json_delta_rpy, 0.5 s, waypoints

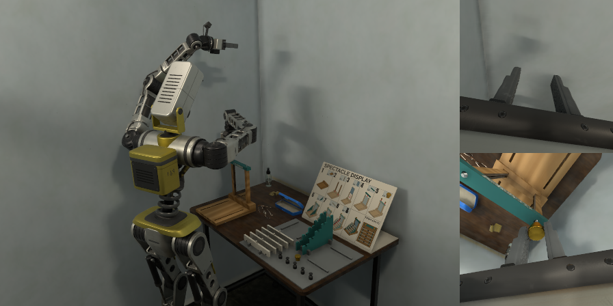R 540 26 290, 0 1 -100, -45 89 0, 24. L 539 -8 848, 90 -39 -17, -40 -92 0, 48. Base. Camera -1162 -1115 1018, 78 53 -33, 55 -84 -6

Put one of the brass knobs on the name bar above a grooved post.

{"right": {"position": {"x": 0.0, "y": 0.1, "z": -15.0}, "grip": 0.00}, "left": {"position": {"x": -0.2, "y": 0.2, "z": 0.1}}, "base": {"forward": -0.1, "left": 0.0, "turn_left": 0.0}}
